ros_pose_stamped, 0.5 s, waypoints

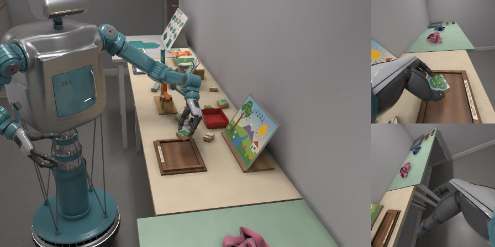R 385 -275 157, 44 82 -36, 71 -56 -41, 96, tips 15 -12 123, 21 106 124, 4 106 125. L 596 191 112, -10 -50 -86, -98 20 0, 29, tips 15 -16 124, 15 -75 126, 6 -45 63. Base. Camera 1398 -843 842, -54 70 -47, 78 63 3
right_pose: {position: {x: 0.3850, y: -0.2754, z: 0.1571}, orientation: {x: -0.786, y: -0.253, z: -0.405, w: 0.392}}
right_gripper: {position: 0.0960}
right_thumb: {thumb_x: 0.0150, thumb_y: -0.0120, thumb_z: 0.1231}
right_index: {index_x: 0.0212, index_y: 0.1056, index_z: 0.1243}
right_middle: {middle_x: 0.0040, middle_y: 0.1063, middle_z: 0.1253}
left_pose: {position: {x: 0.5961, y: 0.1914, z: 0.1125}, orientation: {x: 0.610, y: -0.746, z: 0.169, w: 0.206}}
left_gripper: {position: 0.0294}
left_thumb: {thumb_x: 0.0153, thumb_y: -0.0156, thumb_z: 0.1243}
left_index: {index_x: 0.0151, index_y: -0.0755, index_z: 0.1256}
left_middle: {middle_x: 0.0062, middle_y: -0.0447, middle_z: 0.0628}
base: {forward: 0.0000, left: 0.0000, turn_left: 0.000}

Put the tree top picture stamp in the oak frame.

right_pose: {position: {x: 0.3864, y: -0.2752, z: 0.1554}, orientation: {x: -0.787, y: -0.252, z: -0.404, w: 0.392}}
left_pose: {position: {x: 0.5861, y: 0.2039, z: 0.1145}, orientation: {x: 0.565, y: -0.781, z: 0.157, w: 0.216}}
left_gripper: {position: 0.0142}
left_thumb: {thumb_x: 0.0163, thumb_y: -0.0282, thumb_z: 0.1228}
left_index: {index_x: 0.0167, index_y: -0.0629, index_z: 0.1235}
base: {forward: -0.0001, left: 0.0004, turn_left: 0.000}
